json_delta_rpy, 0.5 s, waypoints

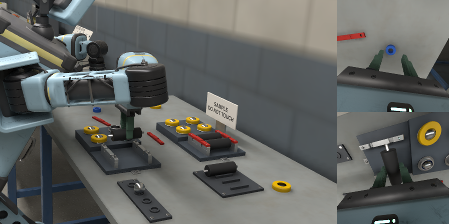R 371 -130 92, 0 -1 -100, -15 99 -1, 35. L 364 421 62, -1 0 -100, -1 100 0, 50. Base. Camera 53 -1456 564, 31 91 -28, 95 -31 6

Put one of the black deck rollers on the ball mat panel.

{"right": {"position": {"x": -9.8, "y": 9.4, "z": -14.1}, "rotation": {"roll": 0.3, "pitch": 0.3, "yaw": 0.0}, "grip": 0.00}, "left": {"position": {"x": -0.2, "y": 0.3, "z": -2.5}, "rotation": {"roll": 0.2, "pitch": -0.1, "yaw": 0.1}}, "base": {"forward": 0.0, "left": -0.1, "turn_left": 0.0}}
